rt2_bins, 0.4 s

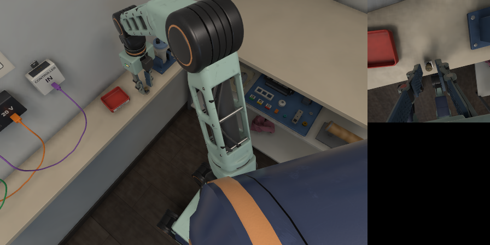R 482 -153 44, 0 0 -100, 0 -100 0, 31. Base. Camera 44 178 756, 28 -37 -89, -79 -61 0

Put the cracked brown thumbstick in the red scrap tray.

0 128 128 126 128 128 128 255 128 128 128
